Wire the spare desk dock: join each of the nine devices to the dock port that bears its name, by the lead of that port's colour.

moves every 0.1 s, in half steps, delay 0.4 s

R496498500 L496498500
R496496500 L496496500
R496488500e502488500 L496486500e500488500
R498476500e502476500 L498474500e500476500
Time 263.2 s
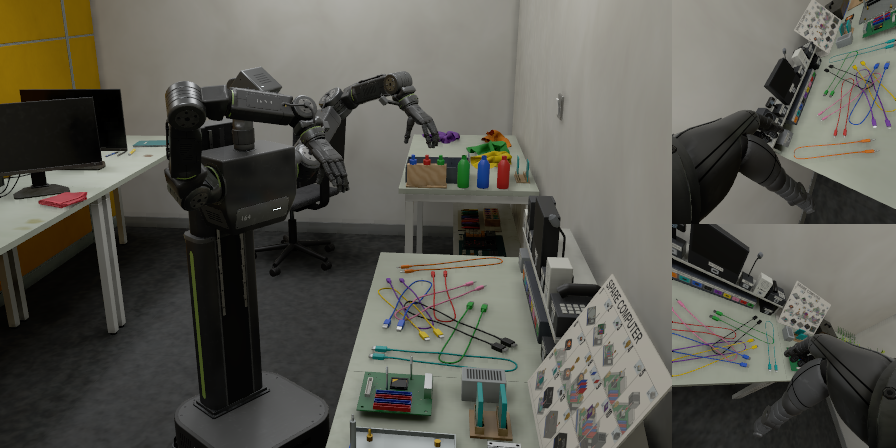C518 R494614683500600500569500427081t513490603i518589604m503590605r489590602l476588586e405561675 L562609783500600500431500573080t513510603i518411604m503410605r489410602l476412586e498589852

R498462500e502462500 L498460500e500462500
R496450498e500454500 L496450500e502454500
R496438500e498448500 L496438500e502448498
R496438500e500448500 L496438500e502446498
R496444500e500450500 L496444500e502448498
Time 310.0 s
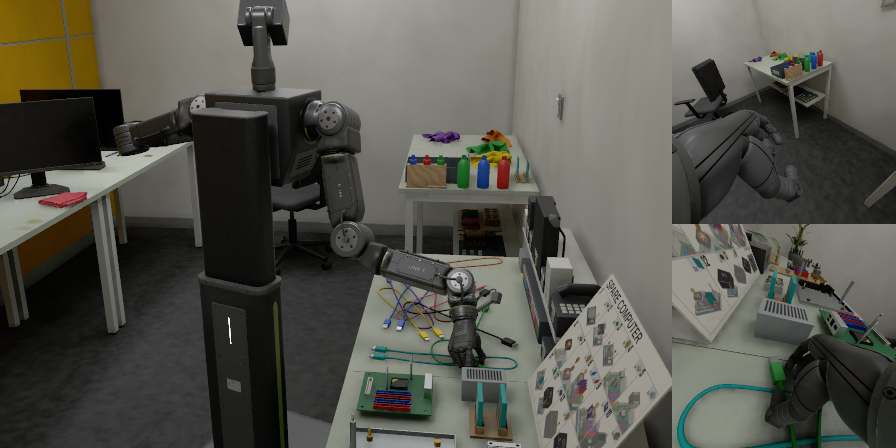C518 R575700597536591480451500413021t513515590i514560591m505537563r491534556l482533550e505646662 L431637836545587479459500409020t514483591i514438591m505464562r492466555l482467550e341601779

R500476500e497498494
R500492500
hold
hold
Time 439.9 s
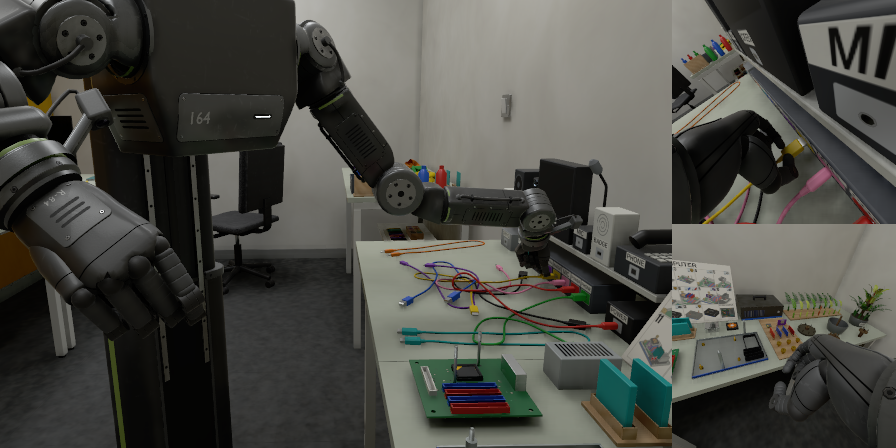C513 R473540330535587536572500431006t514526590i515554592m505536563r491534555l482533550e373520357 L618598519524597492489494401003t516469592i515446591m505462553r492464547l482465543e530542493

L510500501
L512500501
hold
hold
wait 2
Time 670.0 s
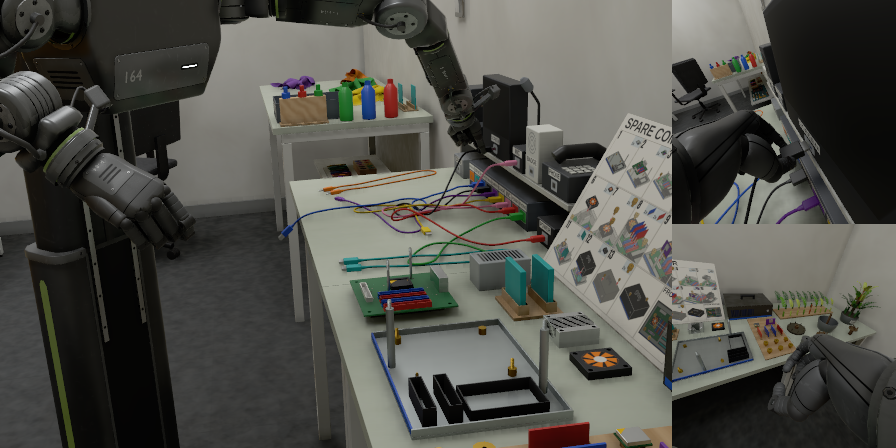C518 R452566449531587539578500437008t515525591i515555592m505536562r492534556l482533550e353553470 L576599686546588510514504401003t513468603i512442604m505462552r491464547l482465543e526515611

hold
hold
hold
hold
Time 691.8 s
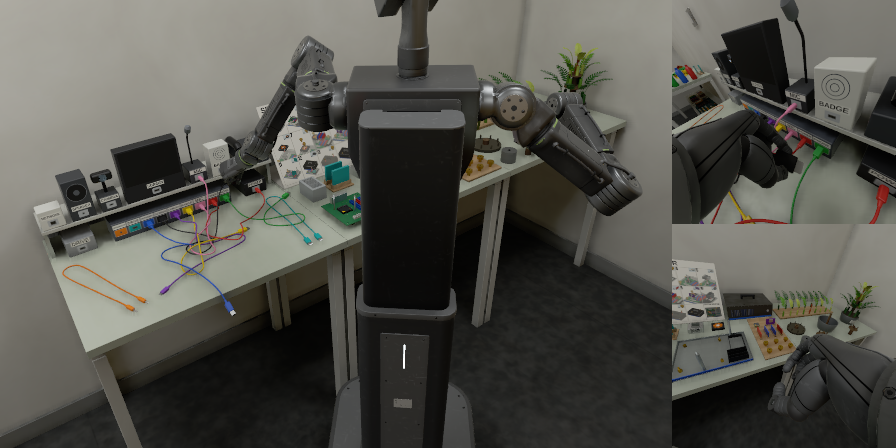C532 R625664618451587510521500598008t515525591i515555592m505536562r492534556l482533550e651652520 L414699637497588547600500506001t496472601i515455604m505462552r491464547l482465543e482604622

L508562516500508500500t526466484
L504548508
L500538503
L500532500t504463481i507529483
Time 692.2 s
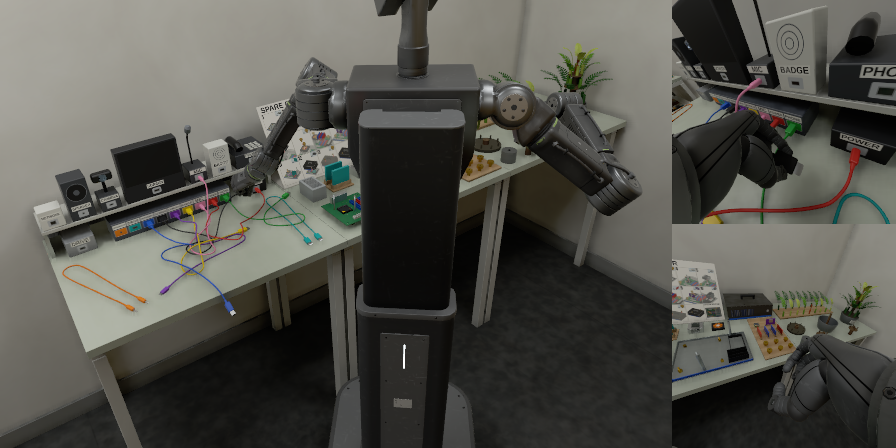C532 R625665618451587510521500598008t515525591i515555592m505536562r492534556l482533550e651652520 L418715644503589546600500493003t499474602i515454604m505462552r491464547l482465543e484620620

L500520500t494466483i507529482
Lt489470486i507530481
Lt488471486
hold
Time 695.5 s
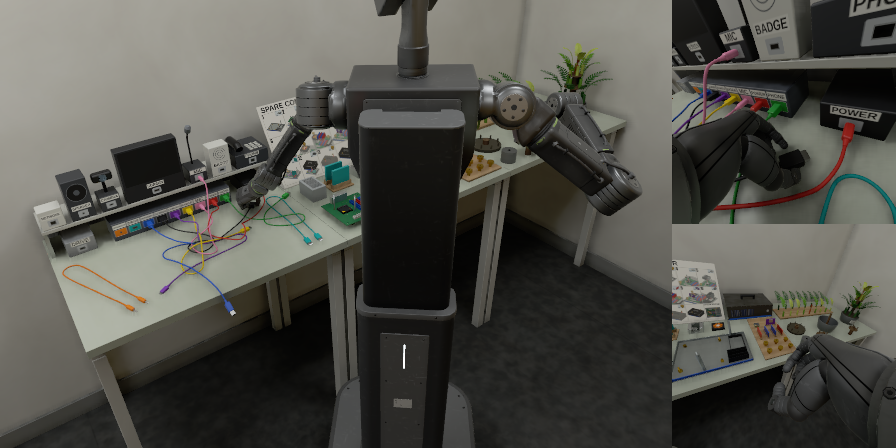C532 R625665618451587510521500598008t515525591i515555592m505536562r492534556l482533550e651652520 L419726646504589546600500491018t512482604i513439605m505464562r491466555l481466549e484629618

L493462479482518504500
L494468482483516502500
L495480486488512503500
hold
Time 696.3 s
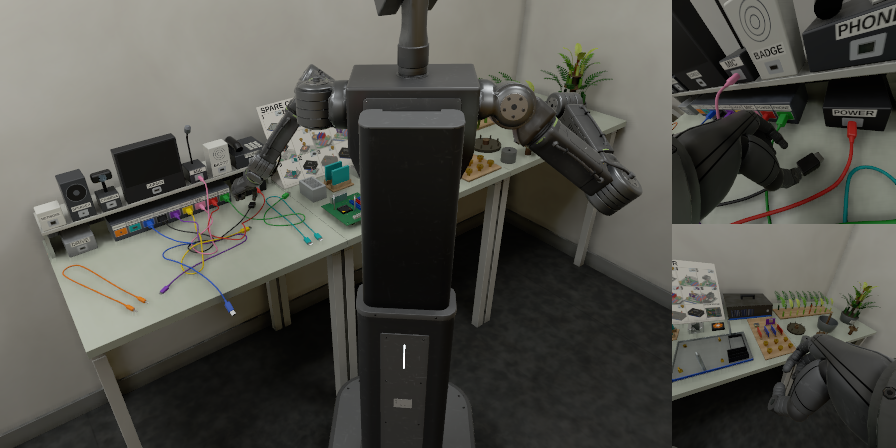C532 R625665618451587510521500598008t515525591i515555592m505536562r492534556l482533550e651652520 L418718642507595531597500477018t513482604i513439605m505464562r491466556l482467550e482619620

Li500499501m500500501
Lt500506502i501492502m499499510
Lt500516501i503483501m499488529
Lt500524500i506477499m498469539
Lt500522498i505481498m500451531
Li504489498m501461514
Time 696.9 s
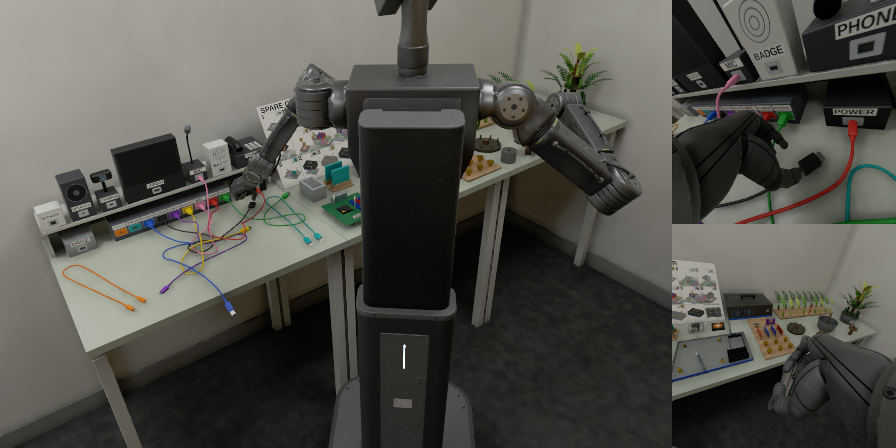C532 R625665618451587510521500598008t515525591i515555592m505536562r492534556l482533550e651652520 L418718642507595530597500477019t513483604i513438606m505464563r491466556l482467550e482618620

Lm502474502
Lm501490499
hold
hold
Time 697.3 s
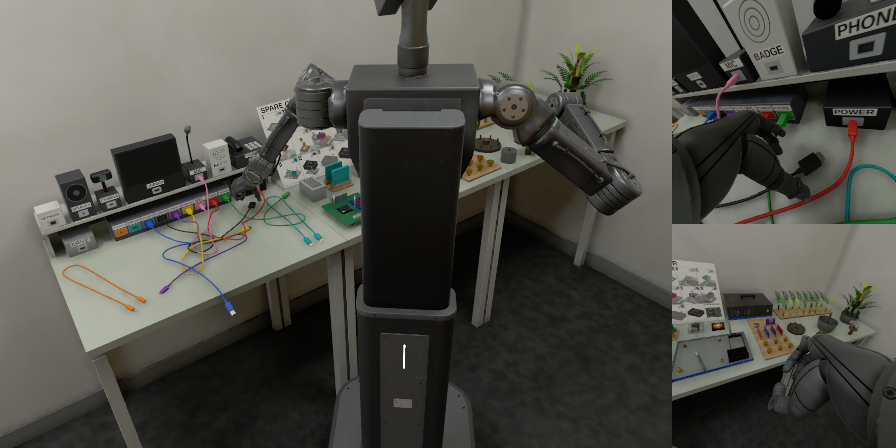C532 R625665618451587510521500598008t515525591i515555592m505536562r492534556l482533550e651652520 L418718642507595530597500477074t513507604i518413605m504427606r491466556l482467550e482618620

hold
hold
hold
hold
hold
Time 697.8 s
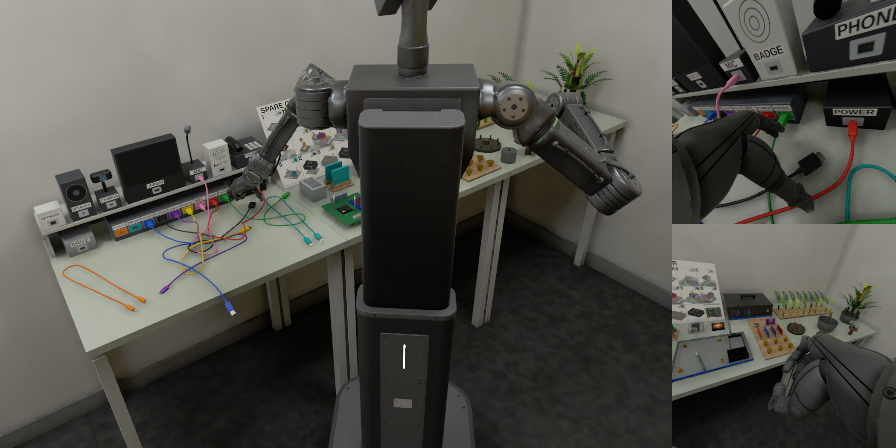C532 R625665618451587510521500598008t515525591i515555592m505536562r492534556l482533550e651652520 L418718642507595530597500477080t512510603i520412604m505411605r491466556l482467550e482618620

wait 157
Lt500493501i500505501m500504500
Lt500487501i500511501m500509500
Lt500485501i500513500m500513500
Lt500488500i500511500m500512500
Lt500488500i500511500m500512500
Lt500487500i500512500m500512500
Lt500493500i500511500m500512500
Lt500496500i500505500m500505500
Lt500498500i500503500m500505500
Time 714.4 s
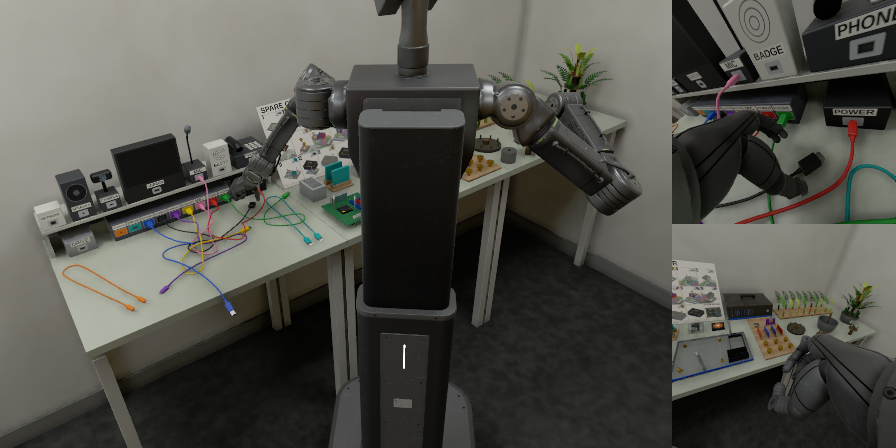C532 R625665618451587510521500598008t515525591i515555592m505536562r492534556l482533550e651652520 L418718642507595530597500477055t513494605i519427605m505425605r491466556l482467550e482618620

Lt501491498i500504499m500503499r500500499l501500499
Lt500499500i500501500m500502500r500501500l501500500
Lt500492498i500505499m500504499r500500499l500500499
Lt500503501i500499501m500500501r500500501l500500501
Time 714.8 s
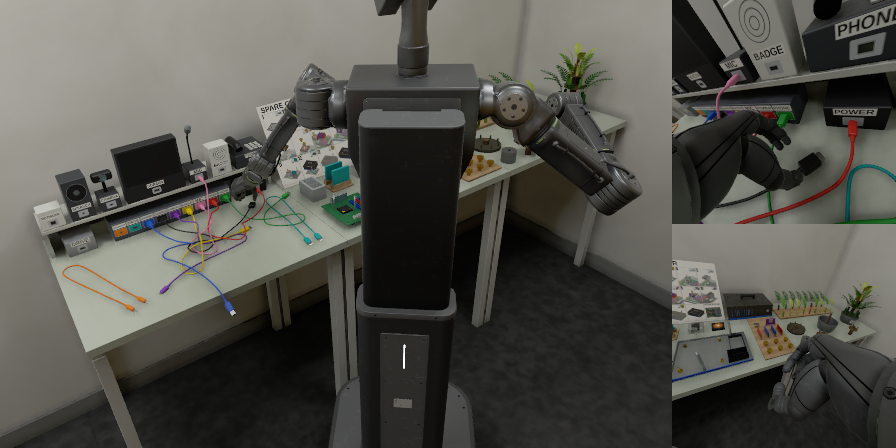C532 R625665618451587510521500598008t515525591i515555592m505536562r492534556l482533550e651652520 L418718642507595530597500477034t513484605i519438605m505437605r491466556l482467550e482618620

Li500498500
hold
Lt500502500
Lr500500499l500500499
hold
L501500498
L502506501500498500500
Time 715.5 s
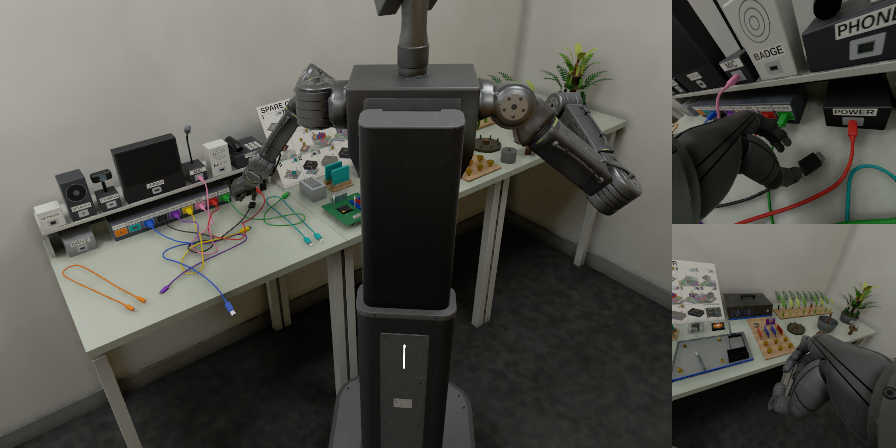C532 R625665618451587510521500598008t515525591i515555592m505536562r492534556l482533550e651652520 L418718642507595530597500477031t513482604i520439605m505439606r491466555l482467550e482618620

L503512502500494500500
L503516505498492499500
L505518504497492500500
L503518505497492500500
L503518502499492502500
L503518502500492500500
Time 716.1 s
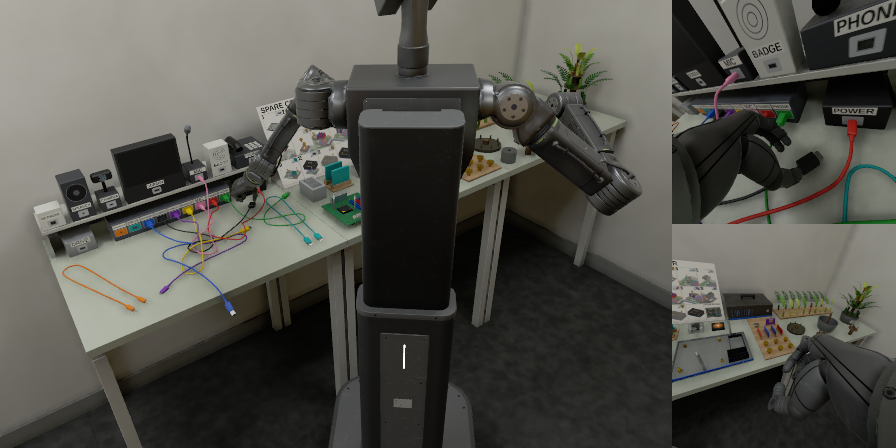C532 R625665618451587510521500598008t515525591i515555592m505536562r492534556l482533550e651652520 L419719643506595530598500480031t513483604i520439605m505439606r491466555l482468550e483620620

L502518501
L502518501
L500518497
hold
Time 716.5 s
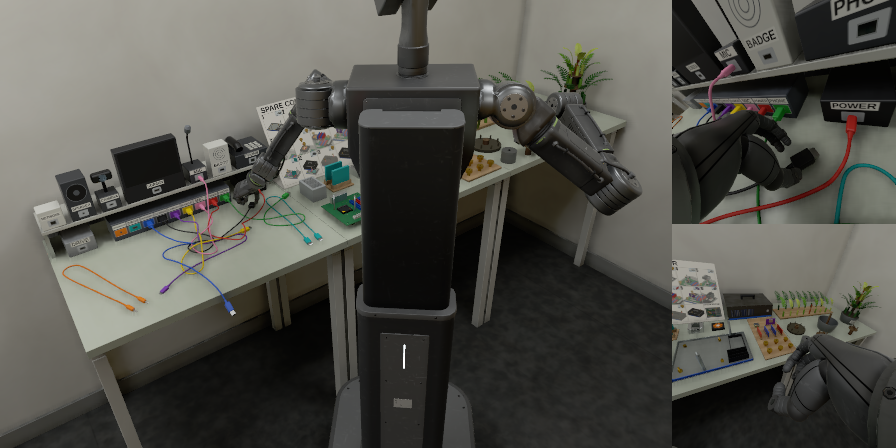C532 R625665618451587510521500598008t515525591i515555592m505536562r492534556l482533550e651652520 L419723644504595529599500485031t513483604i520439605m505439606r491466555l482468550e484623619

L500504497
hold
hold
L498500499499498502500m500501500
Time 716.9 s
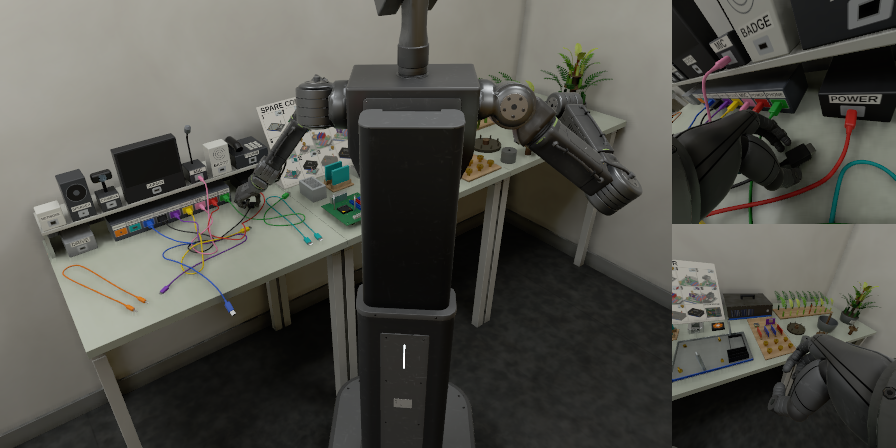C532 R625665618451587510521500598008t515525591i515555592m505536562r492534556l482533550e651652520 L420726644504595530599500486031t513483604i520439605m505439606r491466555l482468550e484626619

L498500499497494500500t500495500i500504500m500506500
L500502497498490499500
L500502497498488499500i500504500m500506500
L501504496500488500500t500496500i500504500m500506500
L500504497500490500500t500496500i500504500
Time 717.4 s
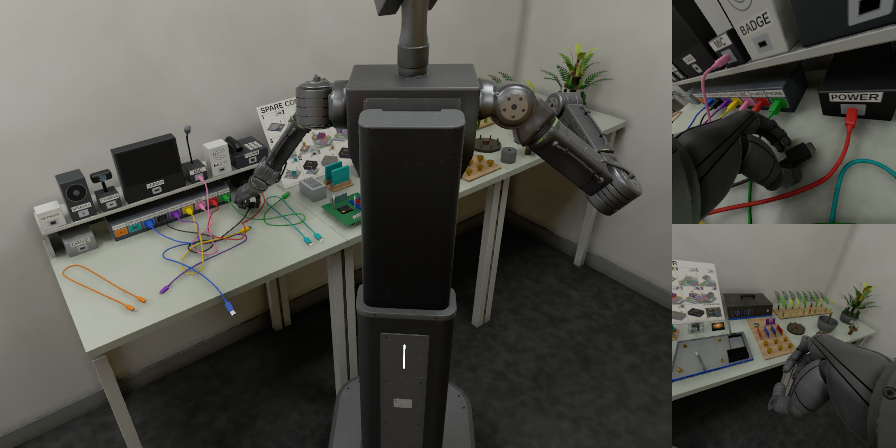C532 R625665618451587510521500598008t515525591i515555592m505536562r492534556l482533550e651652520 L419726644504596529599500487029t513482604i520439605m505441606r491466555l482468550e485627619

Li500504500m500505500
Lt500496500i500504500m500505500
Lt500501500i500499500m500505500
Li500499500m500505500
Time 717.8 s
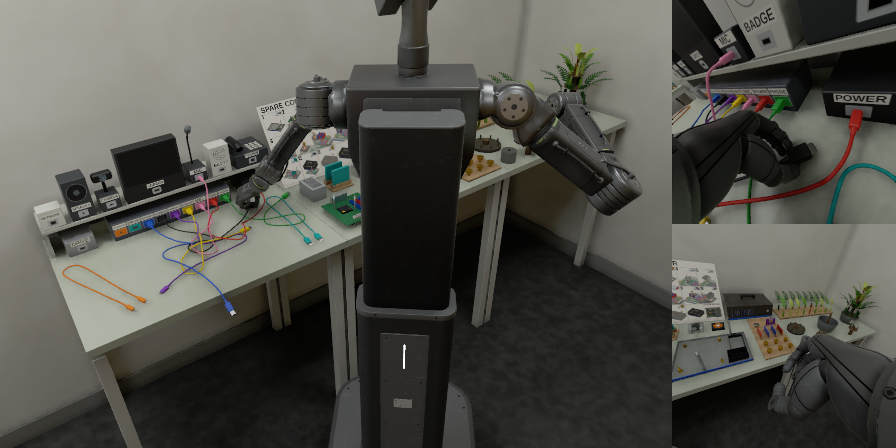C532 R625665618451586510521500598008t515525591i515555592m505536562r492534556l482533550e651652520 L419726644502596529600500494017t513476604i520445605m505448605r491466555l482468550e486627618

Lm500505500
Lt500489498i500505499m499503499
L501502498t502473490i499513496m499508495r500500498l501499498
L501494498t504463481i497519493m498515490
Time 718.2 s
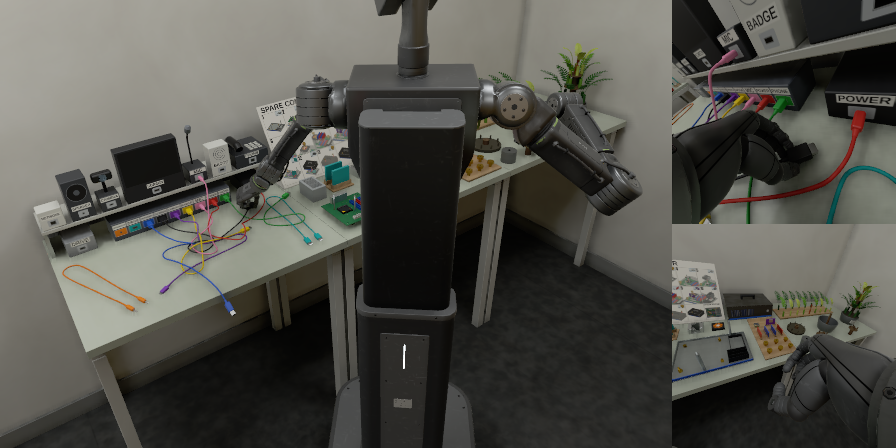C532 R625665618451586510521500598008t515525591i515555592m505536562r492534556l482533550e651652520 L419726644501596529600500495016t513477605i520445605m506452605r491466555l482468550e486627618

L500484497t505462478i497520491m499518489r500500497
L497474495t504466481i497519492m498516490l500500498
L497468490t503473487i498515494m498513493r500500498
L497466488t504472488i496515495m499514493r500500498l500500498e495464509
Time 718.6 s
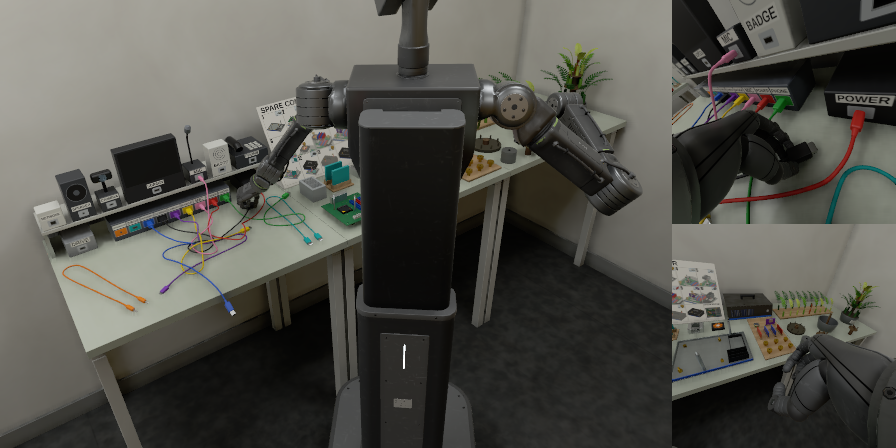C532 R625665618451587510521500598008t515525591i515555592m505536562r492534556l482533550e651652520 L420726644502596529600500495010t513473604i520447605m506453605r492466554l482467548e486627619

L497470488r500500498e494466508
L497480490r500500498l500499498
Li498518494r500500498
hold
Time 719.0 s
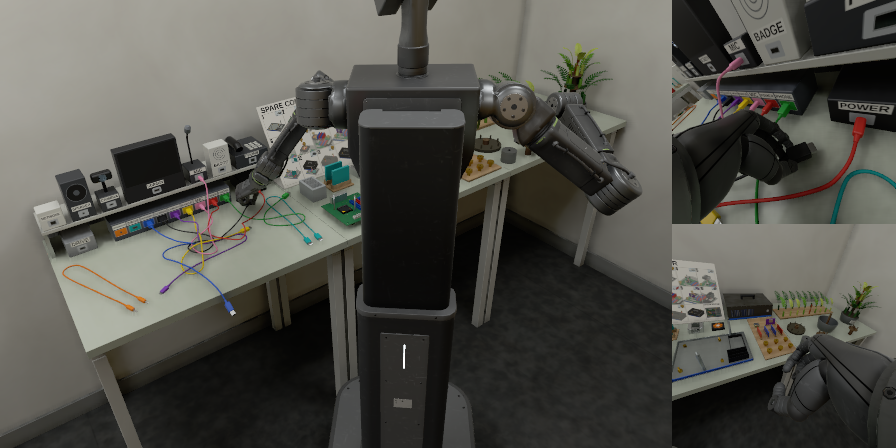C532 R625665618451587510521500598008t515525591i515555592m505536562r492534556l482533550e651652520 L419721642502596529600500495008t512471604i520445606m501455604r492466551l482467546e486621620

Lt503473487i498519493r500499498l500499498
hold
L498496499
L500486497
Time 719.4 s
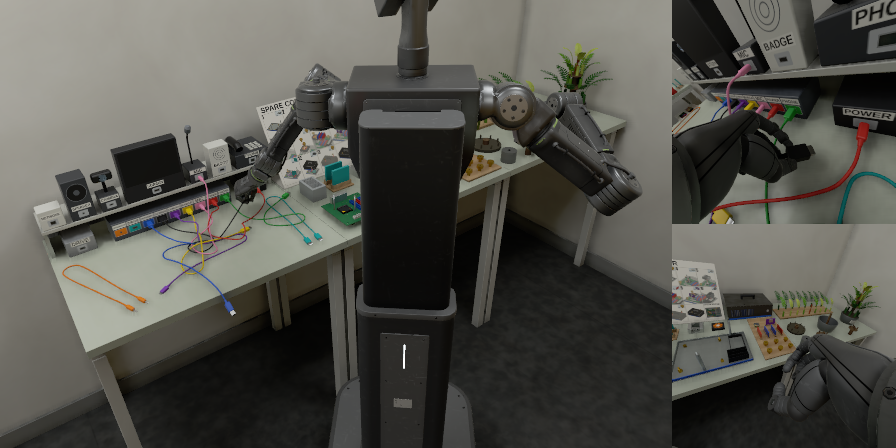C532 R625665618451587510521500598008t515525591i515555592m505536562r492534556l482533550e652652520 L419719641502596529600500495007t513470604i520444606m501457603r492466549l482466544e486618621

L499470494
L496450482506500499500r500499499
L490432467511498499500
L481412450518494499500
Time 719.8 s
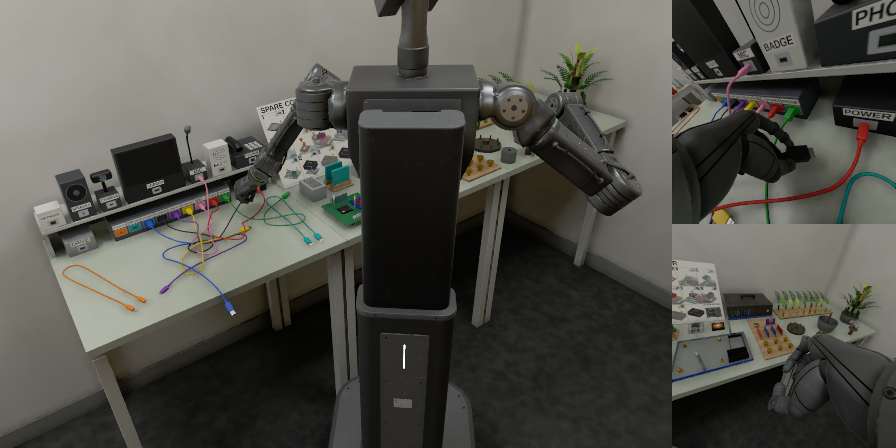C532 R625665618451587510521500598008t515525591i515555592m505536562r492534556l482533550e652652520 L419718641502596529600500495005t510469603i521445606m502458603r492465548l482465543e485618621

L471402437521488499500t507472485i496521492m502510494r500499500e466414498
L450408425524474498500t508468482i496523491m502512493e447420494
L429424419524462498500t508466479i495525490m501514491e429436487
L410438417526452500500t506465478m498514491e424454484
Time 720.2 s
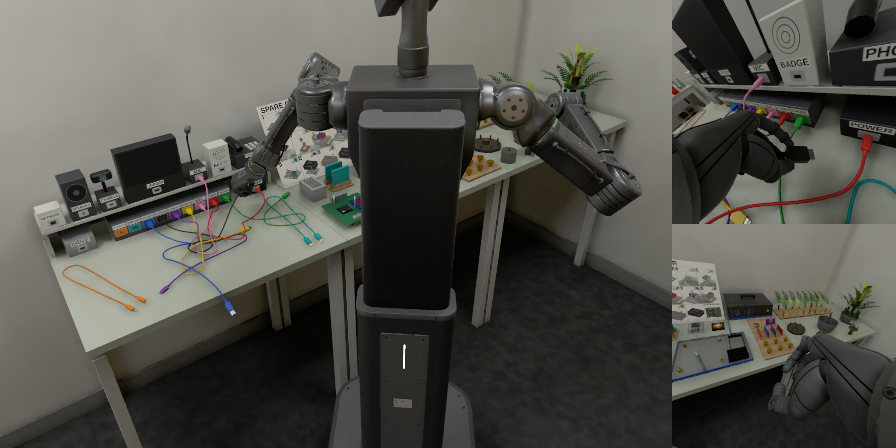C532 R625665618451587510521500598008t515525591i515555592m505536562r492534556l482533550e652652520 L417707637501594534600500497005t510469603i521445606m502458603r492465547l482465543e484608622

L402450418524446501500t508465479i490522491m498515492e420466478
L394466425523446503500t507468482i492522492m499513493
L387484434520450503500t505474488i494519493m499509496
L379504451519456505500t506470484i493522491m499510494
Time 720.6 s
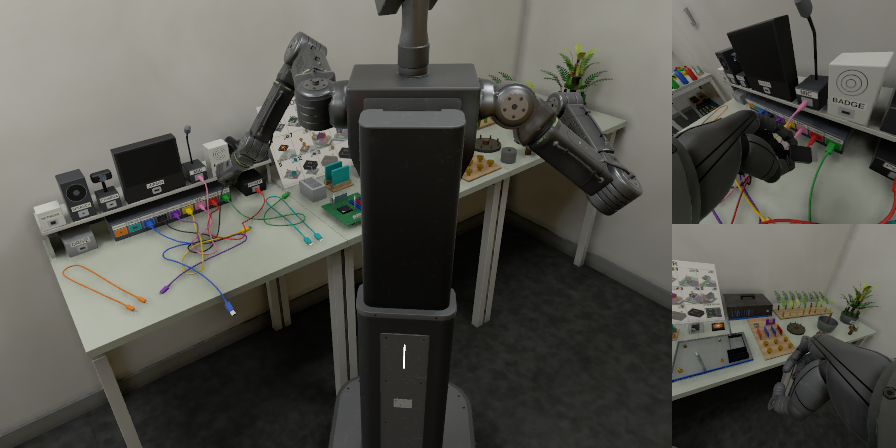C532 R625665618451586510521500598008t515525591i515555592m505536562r492534556l482533550e651652520 L406692624493588548599498517003t510468603i525446606m505459602r492464547l482465543e473595620

L375522465518462504500t507467482i489521492m499513493
L381532480515468504500t507463478i491525490m498513492e429552470
L394534493512472504500e443556473
L416532510509478505500t508463477m499514491
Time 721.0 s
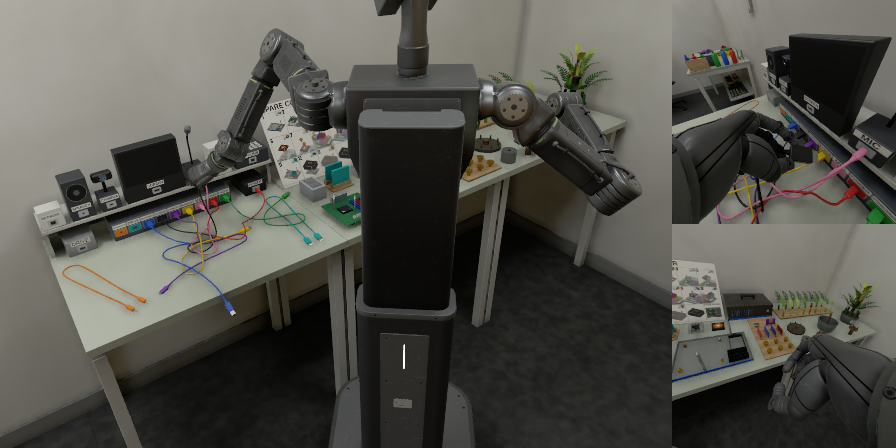C532 R625665618451586510521500598008t515525591i515555592m505536562r492534556l482533550e651652520 L386688612476580554589495546002t511468603i525446606m505461602r492464547l482465543e458594615

L439530526505484504500i491527488
L461526533502488501500
L474520533
L487514523500496500500
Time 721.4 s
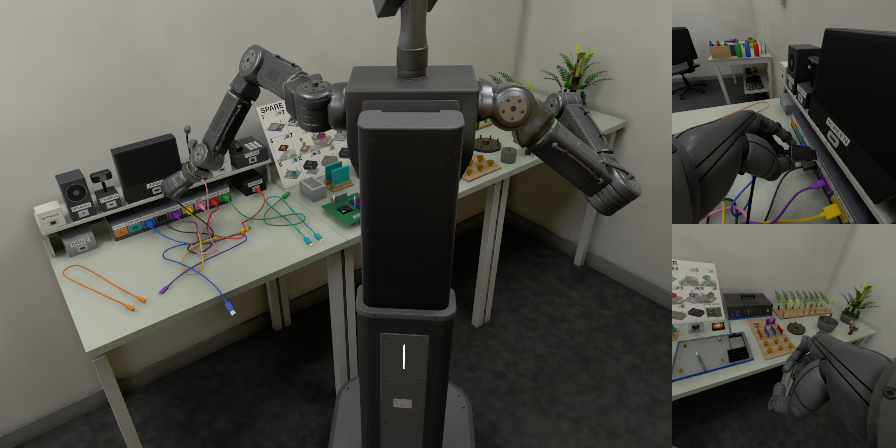C532 R624664618451587510521500598008t515525591i515555592m505536562r492534556l482533550e652652520 L365693610464575555579493561002t511468604i524445607m505462602r492464547l482465543e447604610

L493506512t507465480i493527489m499512493
Lt505472486i494523491m499509495
Li494522492
Lt505471486i494523492
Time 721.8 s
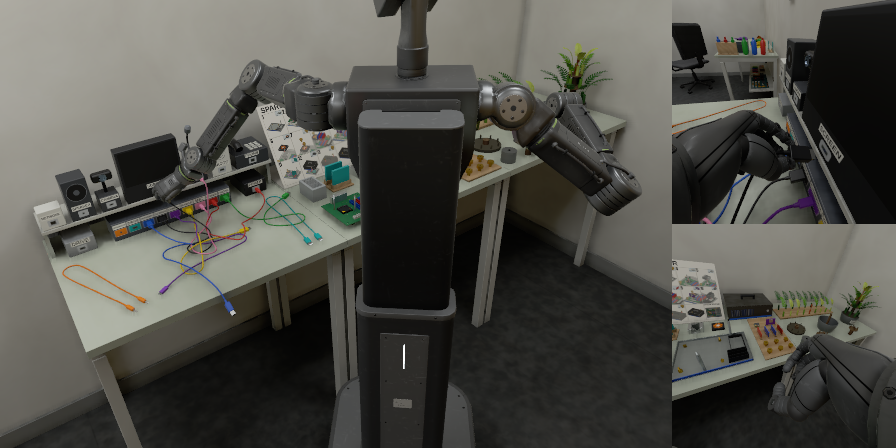C532 R624665618451587510521500598008t515525591i515555592m505536562r492534556l482533550e652652520 L359698616461575554575492565002t511468604i523445607m504462602r492464547l482465543e447612610

L501500498
hold
hold
hold
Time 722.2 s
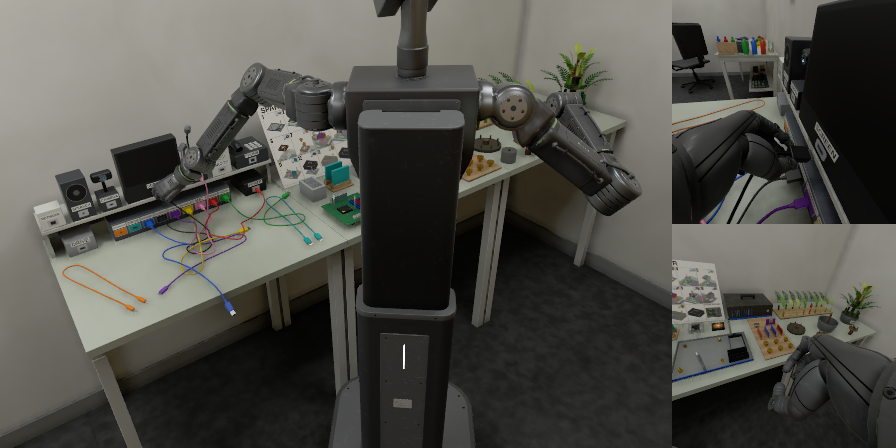C532 R624664618451587510521500598008t515525591i515555592m505536562r492534556l482533550e652652520 L359698617461575554575493566003t512470604i522445607m505463602r492464547l482465543e447613610

hold
hold
hold
L502498497
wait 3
L501500498509498502500
L501500498516496505500
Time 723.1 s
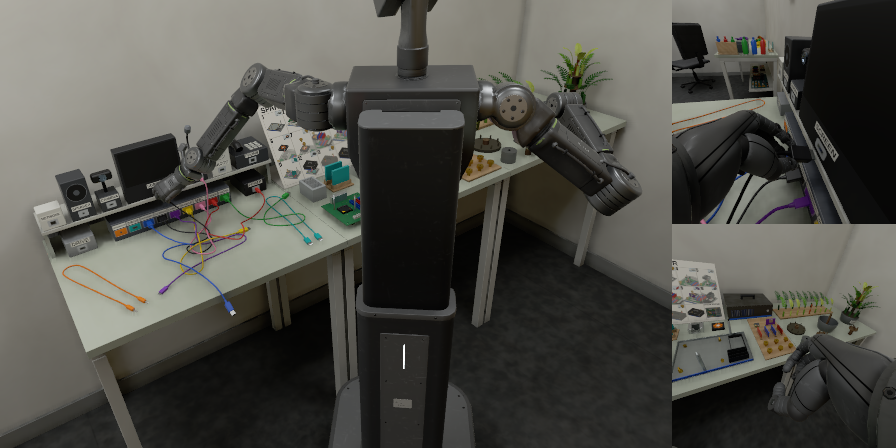C532 R624664618451587510521500598008t515525591i515555592m505536562r492534556l482533550e652652520 L359698617461575554575493565003t512470605i523445607m505463603r492464547l482465543e447613610

L500502497525492507500
L500504497529492508500
L500504497534490509500e504524498
L501504498534490509500
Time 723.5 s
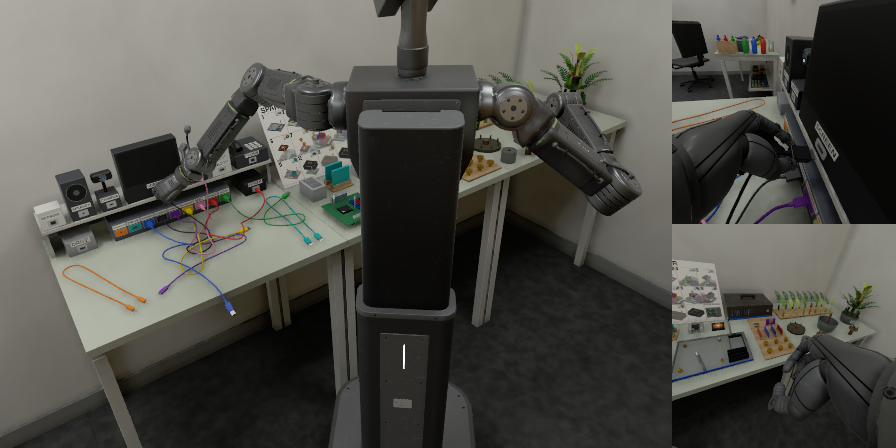C532 R624664618451587510521500598008t515525591i515555592m505536562r492534556l482533550e652652520 L359698617459572557575490566003t512470605i523445607m505463603r492464547l482465543e447613610

L502504501529490508500e516532502
L502504501521492506500
L501502498512496504500e513522503
L501500498506498502500
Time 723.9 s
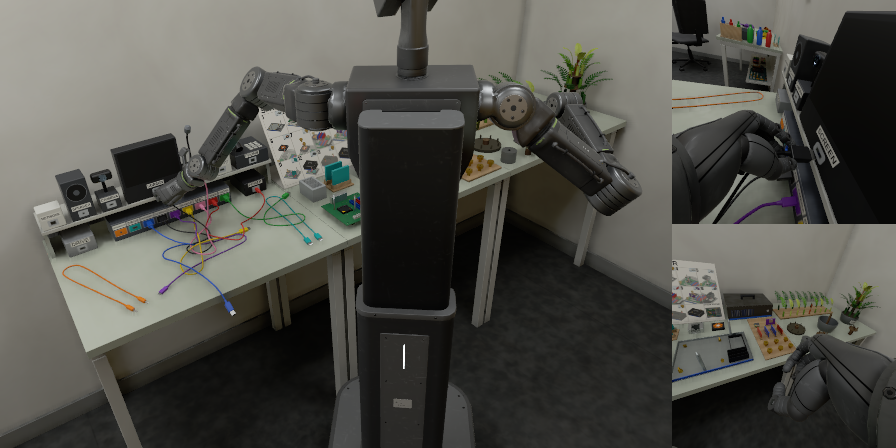C532 R624664618451587510521500598008t515525591i515555592m505536562r492534556l482533550e651652520 L359699617451555567571480568003t512470605i523445607m505463603r492464547l482465543e447617609

hold
hold
hold
Le506508502
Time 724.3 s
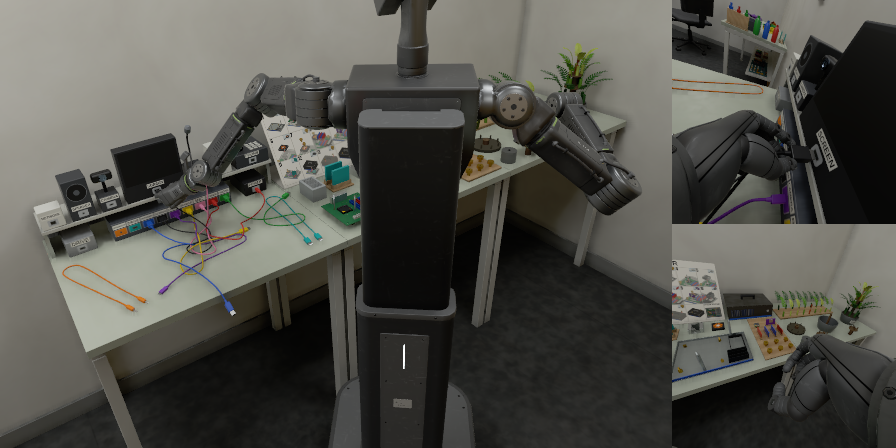C532 R624665618451587510521500598008t515525591i515555592m505536562r492534556l482533550e651652520 L359699617448549570570477568003t512470605i523445607m505463603r492464547l482465543e449621610

L500496500
L499496502e512514504
L498498503e515514504
L496500502e512516501
L496498505e509514502
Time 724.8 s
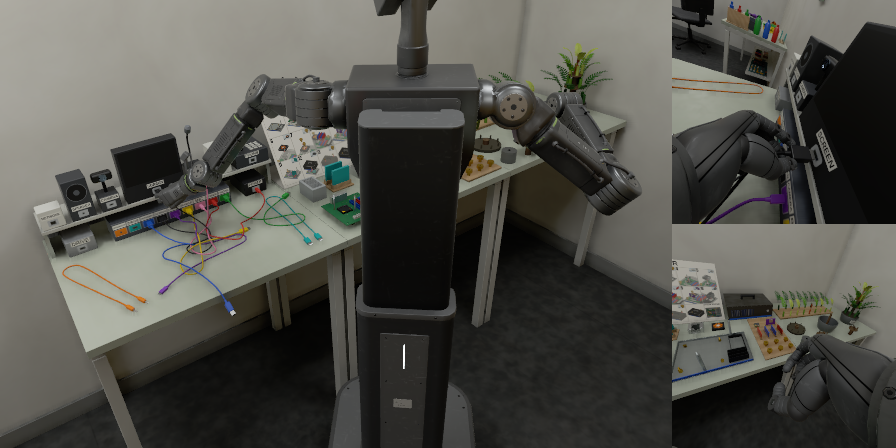C532 R624664618451587510521500598008t515525591i515555592m505536562r492534556l482533550e651652520 L359699618448549570570477568003t512470605i523445607m505463603r492464547l482465543e450621610

L496498505e507512501
L495498506t505466482i493525490m498510494e507512501
L495498506t505463479i493527489m498511493
Lt506460476i491528488m498513491
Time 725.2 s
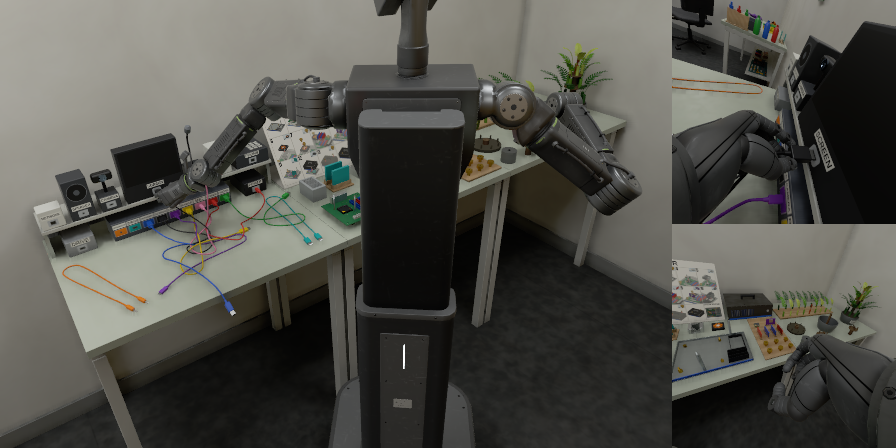C532 R624664618451587510521500598008t515525591i515555592m505536562r492534556l482533550e651652520 L358699618448549570569477568003t512470605i523445607m505463602r492464547l482465543e452624610

Lt507460475
hold
hold
L495500503504500498500
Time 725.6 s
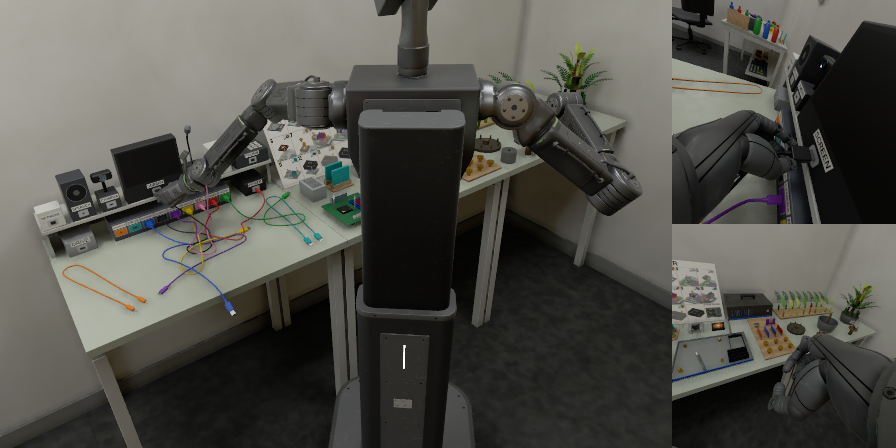C532 R625664617451587510520500598008t515525591i515555592m505536562r492534556l482533550e651652520 L358699619448549570569477568002t512469605i523446607m505463602r492464547l482465543e453625611

L493500505507500495500
L492500507508502493500e487492495
L493498509
L490498513504502498500
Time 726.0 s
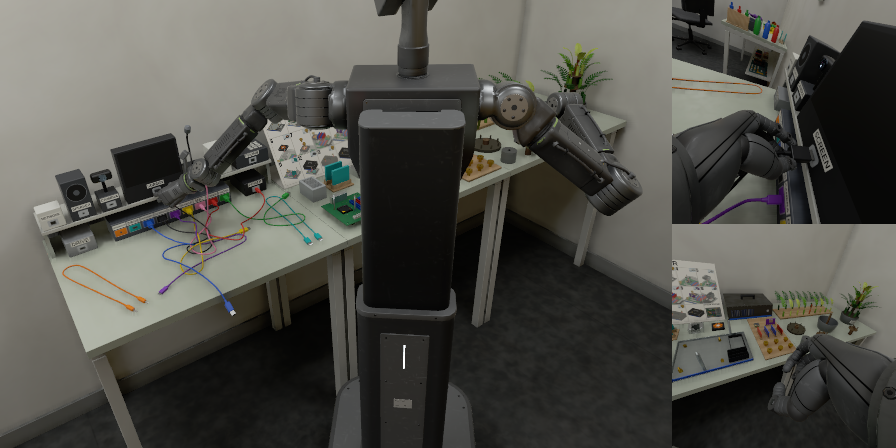C532 R625664617451587510521500598008t515525591i515555592m505536562r492534556l482533550e651652520 L358699619448549570569476568002t512469604i524446607m505464602r492464547l482465543e453625610

L489498514
L489500514
hold
hold
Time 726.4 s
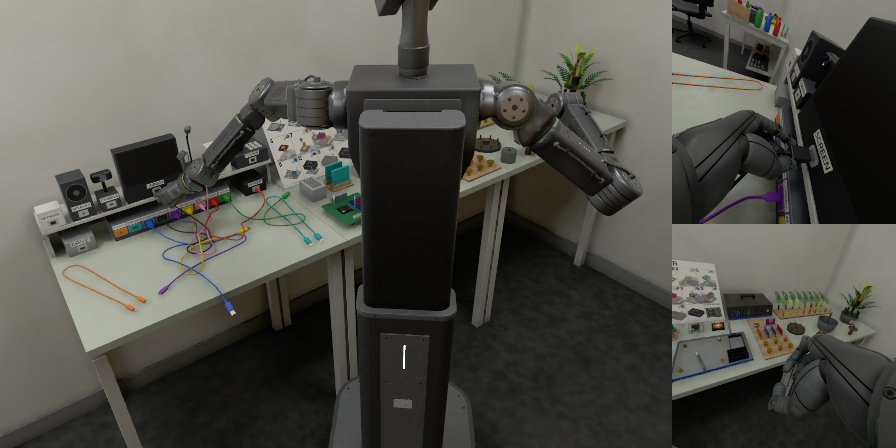C532 R625665617451586510521500598008t515525591i515555592m505536562r492534556l482533550e651652520 L358699619450549571568472567002t512469604i524446607m505464602r492464547l482465543e451624610

hold
L489500514
L486500517
L485500519
L484502520
hold
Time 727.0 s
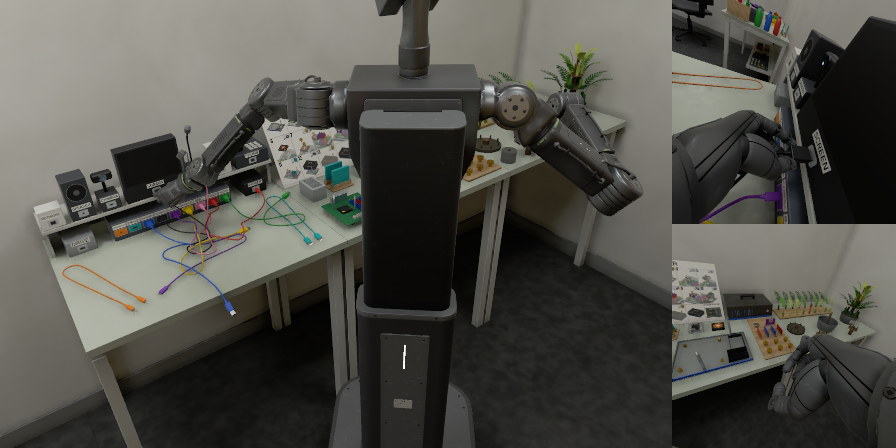C532 R625665617451586510521500598008t515525591i515555592m505536562r492534556l482533550e651652520 L358699619450549571568472567002t512469605i524446607m505464602r492464547l482465543e451624610

hold
hold
L493500509
L496500505
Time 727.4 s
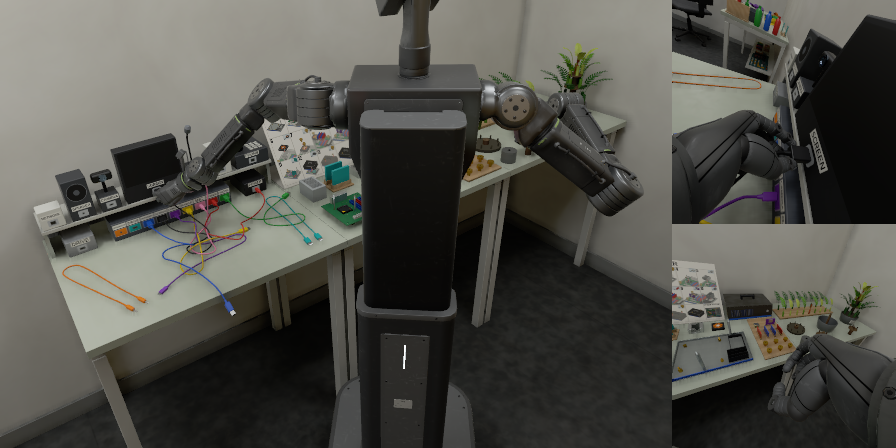C532 R625664617451586510521500598008t515525591i515555592m505536562r492534556l482533550e651652520 L357699620450549571568472567001t512469605i524446607m504464601r492464547l482465543e450624609

L500500500
L502500497
hold
L502498497
hold
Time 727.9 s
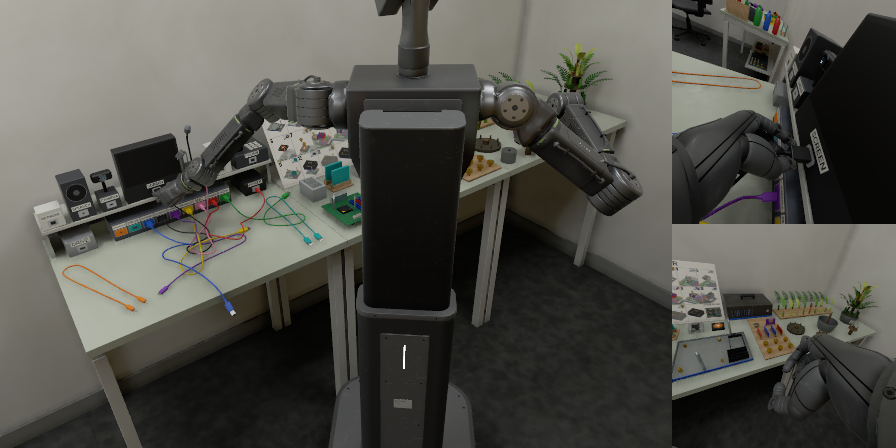C532 R625664617451587510521500598008t515525591i515555592m505536562r492534556l482533550e651652520 L357699620450548572569471567001t512469604i524446607m505464602r492464547l482465543e450624610

hold
L501498498t507461476
Lt504472485i493520492m500504496r500501501l500500501
Lt502496497i496505497m501486502r500501503l501502504
L500500497t501515500i496492498m501476503r500503506l500501505
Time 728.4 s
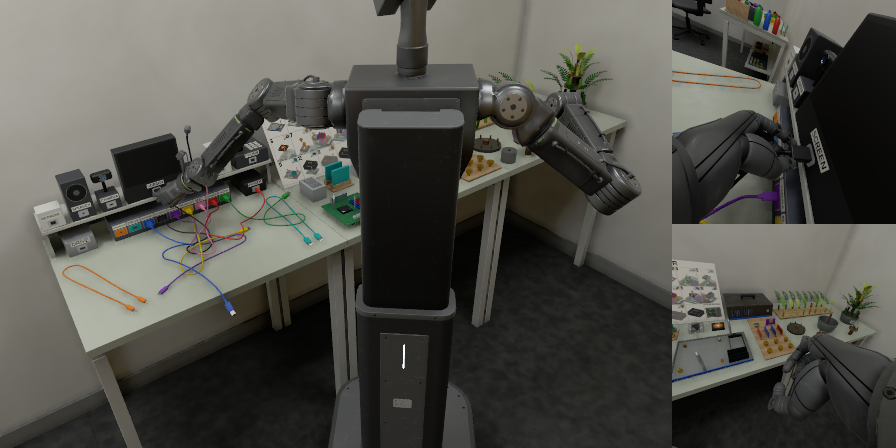C532 R624664618451587510521500598008t515525591i515555592m505536562r492534556l482533550e651652520 L357699620450548572569471567001t512469604i525446607m505464602r492464547l482465543e451624610

Lt501518500i496492498m501475503r500501507l501502506
Lt501519500i497492498m501484501r500501506
Lt500508500i498496499r499499505
Lt500501500i499499500l500500501
hold
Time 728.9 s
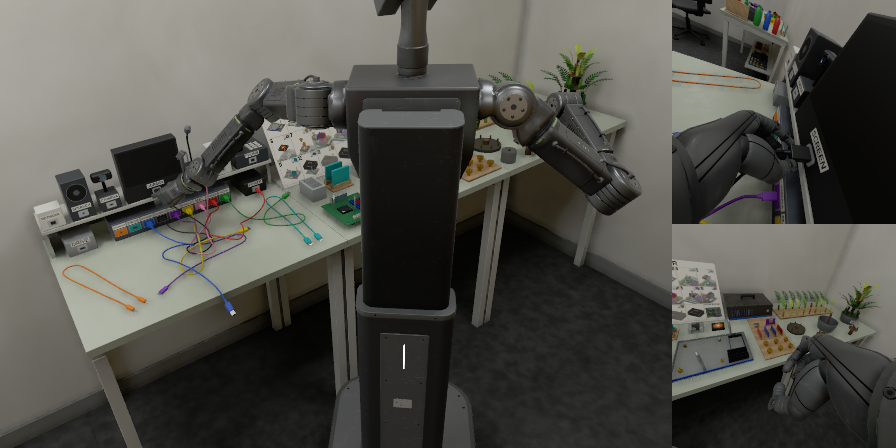C532 R624665618451587510521500598008t515525591i515555592m505536562r492534556l482533550e651652520 L357699620450548572569471567024t513478604i521440606m505443605r492467553l482467548e451624610

Lr500500501
hold
hold
L502486491t500506500i500494500m500494500r500500499
L504474485t500512500i500488500m500488500
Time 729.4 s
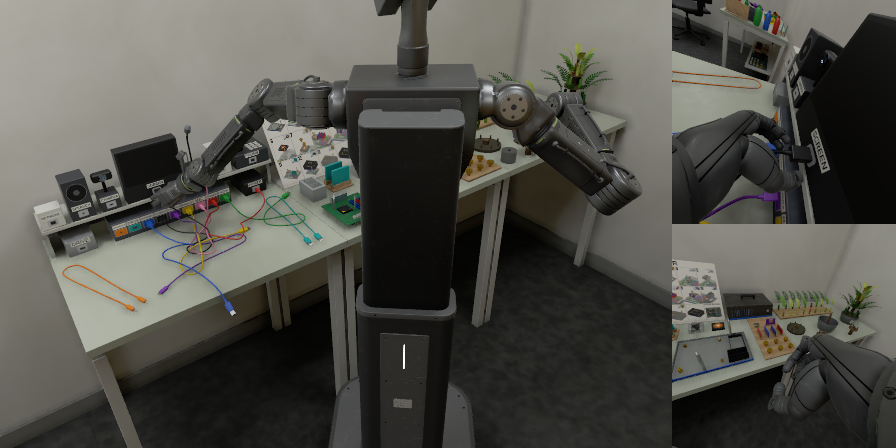C532 R624664618451587510521500598008t515525591i515555592m505536562r492534556l482533550e651652520 L357699620450548572569471567036t513485604i520436605m505436605r491466557l482467550e451624610

L509462479493504499500
L515456474486510499500r500500499
L523446467475520496500
L534438460465528496500
L553446458461540495500
L570460459458550498500e525452517
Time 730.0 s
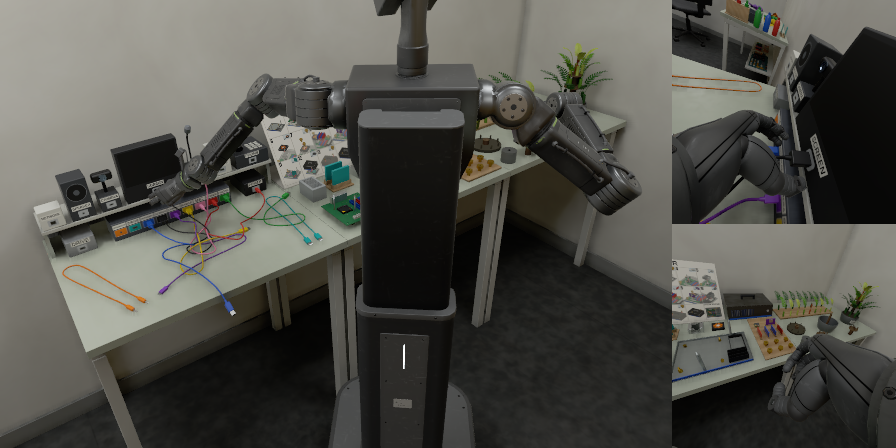C532 R624664618451587510521500598008t515525591i515555592m505536562r492534556l482533550e651652520 L358694617452551571570474566058t513496604i520425605m505425605r491466556l482467550e451617611

L582474463460556499500e536476518
L584480467460556502500e542494520
L579486470466550504500
L568488475471544505500
